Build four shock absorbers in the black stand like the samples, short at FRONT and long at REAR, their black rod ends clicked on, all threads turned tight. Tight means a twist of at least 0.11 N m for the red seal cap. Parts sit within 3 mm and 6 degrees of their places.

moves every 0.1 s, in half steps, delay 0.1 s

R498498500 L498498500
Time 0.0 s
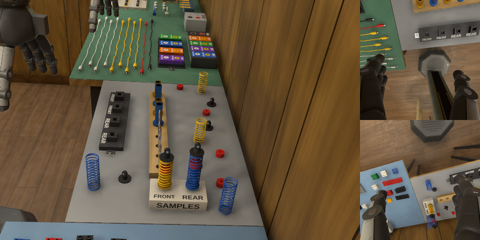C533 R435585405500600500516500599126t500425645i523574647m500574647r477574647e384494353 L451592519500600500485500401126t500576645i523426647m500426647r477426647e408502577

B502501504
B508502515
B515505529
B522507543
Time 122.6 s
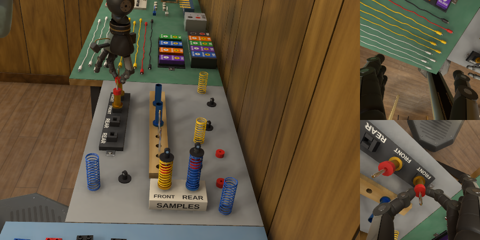C533 R465634509498600502433498574015t500483644i523581644m500516646r477585642e490529446 L446592588500600500537500407126t500576645i523426647m500426647r477426647e380502617

R496498498500578500500
R498498498500568500500e502510498
R500498498500550500500
R498498498500528500500
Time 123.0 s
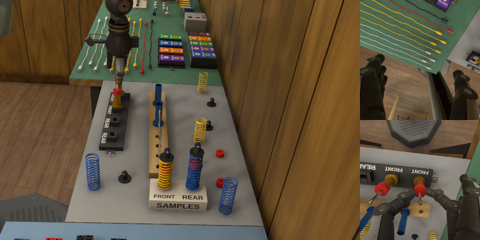C533 R465634509499600502488498599015t500483644i523581644m500516646r477585642e490533445 L446592588500600500537500407126t500576645i523426647m500426647r477426647e380502617

hold
hold
hold
R498498498500530500500
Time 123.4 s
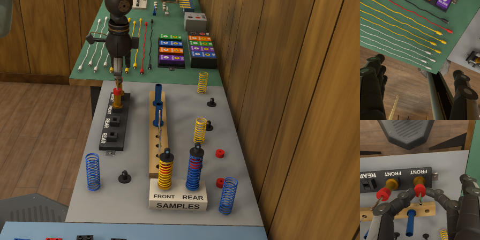C533 R465634509500600502496498600015t500483644i523581644m500516646r477585642e490533445 L446592588500600500537500407126t500576645i523426647m500426647r477426647e380502617

R498498498500558500500
R498498498500560500500e500506502
R498498498500544500500
R498498498500526500500
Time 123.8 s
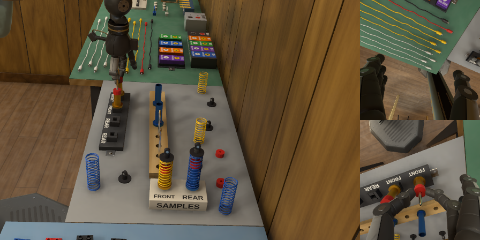C533 R465634509500600502527498596015t500483644i523581644m500516646r477585642e491534445 L446592588500600500537500407126t500576645i523426647m500426647r477426647e380502617

hold
hold
R496500498t500523489i500499500m500465480r500502498
Rt500508497m500487495r500501499
Rt500499500i500501500m500500501r500501500
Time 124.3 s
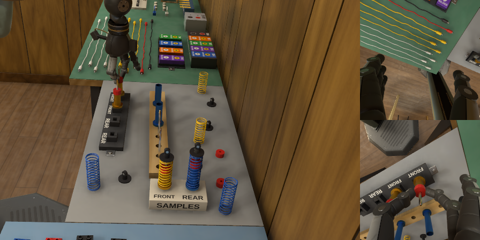C533 R465634509501600502537497593016t500483644i523580644m500516646r477585643e491535445 L446592588500600500537500407126t500576645i523426647m500426647r477426647e380502617

R498498498i500501500m500500501
Rt500499500m500500499
Rm500500499
Rt500497500i500502499m500502499r500502499
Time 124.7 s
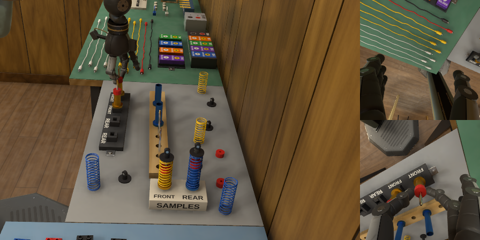C533 R465634509501600502537498593020t500481644i523581644m500519647r477585642e491535445 L446592588500600500537500407126t500576645i523426647m500426647r477426647e380502617

R500496496t500492500i500509495m500507500r500507495
R498480496t500491500i500515491m500508500r500510493
R498460498500496500500t500494500i500515490m500505500r500507495e494456496
R500436496500478500500i500512491r500512491e486428495
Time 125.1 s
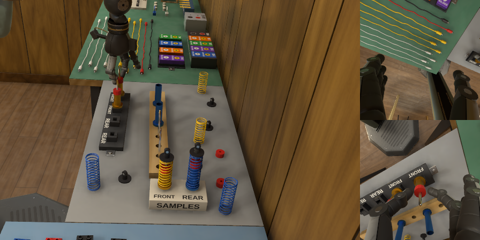C533 R465633509501600502537498593031t500475644i523588640m500524646r477589640e491534445 L446592588500600500537500407126t500576645i523426647m500426647r477426647e380502617

R500416496500454500500t500500501r500508493e483422485
R500400494500428500500t500500501i500505495r500507494
R500392490500410500500i500504497
R501396488500402500500r500507494
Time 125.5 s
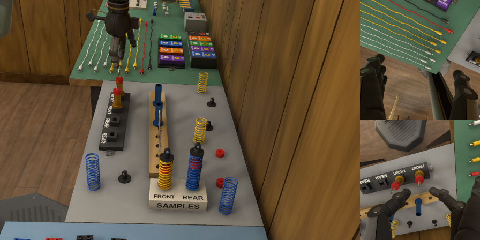C533 R465616509500600502506498600035t500473645i523600632m500526646r477597634e487518442 L446592588500600500537500407126t500576645i523426647m500426647r477426647e380502617

R501404486500398500500r500504496e467426469
R501414480500400500500r500504497e455414470
R501418474500398500500r500501499e454424464
R502438460500400500500e466452456
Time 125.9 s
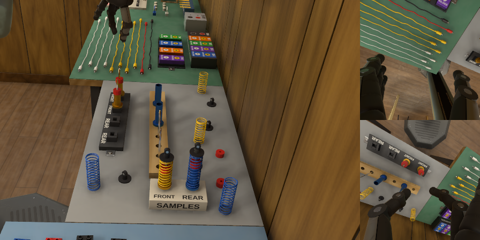C533 R466592505498600502430498571035t500473645i523603629m500526646r477602629e477497432 L446592588500600500537500407126t500576645i523426647m500426647r477426647e380502617

R504466450500400500500e478476453
R504512452500400500500e496498466
R502554460500400500500e511518487
R501578470500398500500e526538503
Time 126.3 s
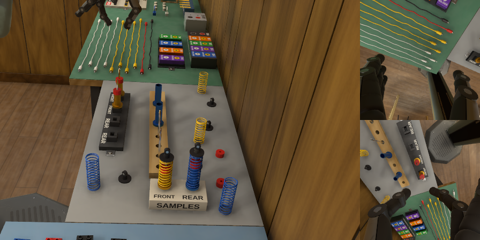C533 R466588497498600501401498513035t500473645i523603629m500526646r477603629e474494425 L446592588500600500537500407126t500576645i523426647m500426647r477426647e380502617

R499584480500398500500
R497590486500400500500
R495594488502402500500
R496598490502410500500
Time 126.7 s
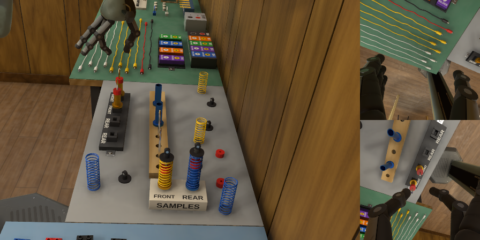C533 R466609492498600498425497434035t500473645i523603629m500526646r477603629e482506428 L446592588500600500537500407126t500576645i523426647m500426647r477426647e380502617

R498596494502422500500e524548537
R498582496502444500500e518540535
R498564498502468498500e515538525
R498546498502486498500
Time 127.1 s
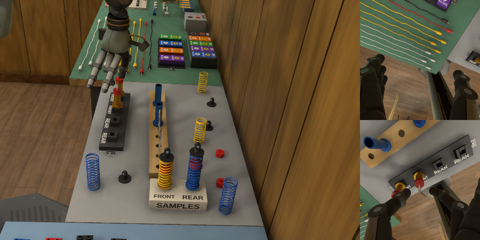C533 R466628491499600497466497406035t500473645i523602629m500526646r477603629e486515436 L446592588500600500537500407126t500576645i523426647m500426647r477426647e380502617

R498530496500496500500
R498514498
R498504498
hold
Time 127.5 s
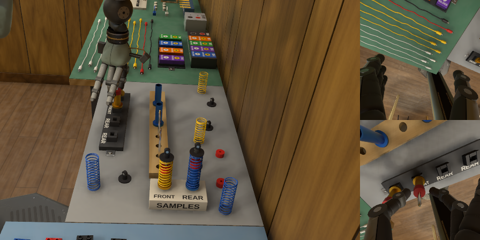C533 R466634491499600497470497405035t500473645i523602629m500526646r477603629e487518437 L446592588500600500537500407126t500576645i523426647m500426647r477426647e380502617

hold
R500496498t500504500m500497501
R500496500t500508500m500494501
Rt500511500m500491500
R498500498t500506500m500494500
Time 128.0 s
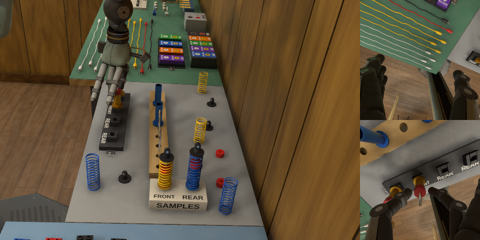C533 R466634491499600497470497405025t500479645i523602629m500521647r477603629e487518437 L446592588500600500537500407126t500576645i523426647m500426647r477426647e380502617

Rt500506500m500494500
Rt500506498m500491497
Rt500518492i500495504m500473487r500496503
Rt500528485i500494505m500460475r500494505
Rt500528484i500494505m500460474r500494505
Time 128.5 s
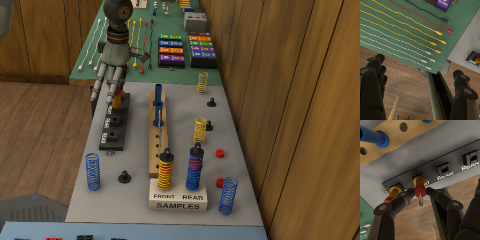C533 R466634491499600497470497405016t500483645i523600631m500517646r477601631e487518437 L446592588500600500537500407126t500576645i523426647m500426647r477426647e380502617

Rt500528485i500494505m500459474r500494505
Rt500529484i500494505m500457472r500494505
R498498498502504500500i500493505m500457471r500493505
R500498498500522500500i500493505r500493505
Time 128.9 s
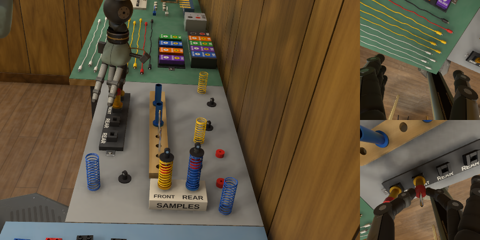C533 R466634491499600497470497405015t500484644i523595636m500517646r477595636e487518437 L446592588500600500537500407126t500576645i523426647m500426647r477426647e380502617

R500500498500538500500
R498500498500538498500i500496503r500495503
R498498498500530498500
R498498498500516500500i500499500
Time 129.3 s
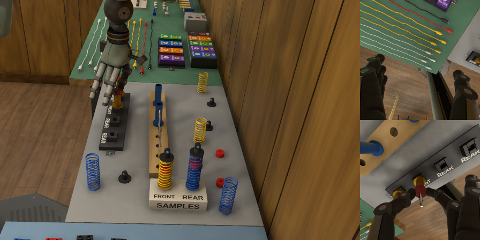C533 R466634491499600498448498415015t500484644i523588641m500517646r477587641e488520436 L446592588500600500537500407126t500576645i523426647m500426647r477426647e380502617

Ri500501499r500497501
hold
Rr500497501
R500500498500506500500r500496502
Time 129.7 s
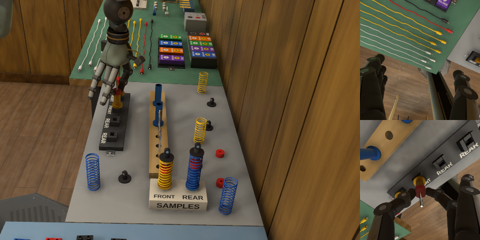C533 R466634491499600498444498417015t500484644i523584643m500517646r477583643e488520435 L446592588500600500537500407126t500576645i523426647m500426647r477426647e380502617

R500498498500536500500r500495502
R498498498500566500500e502506494
R498500498500580500500
R498498498500584500500
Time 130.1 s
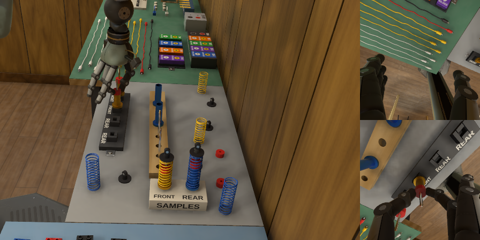C533 R466634491498600499420498440015t500484644i523584643m500517646r477578645e488521434 L446592588500600500537500407126t500576645i523426647m500426647r477426647e380502617

R498498498500584500500
R500498496498580500500e504510492
R500498498498568500500
R498498498500550500500
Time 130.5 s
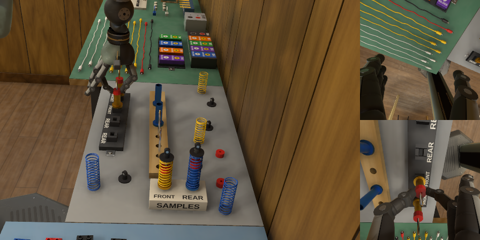C533 R466634491498600500400497490015t500484644i523584643m500517646r477578645e489524432 L446592588500600500537500407126t500576645i523426647m500426647r477426647e380502617

R498498498500528500500
hold
hold
R498498498500532498500
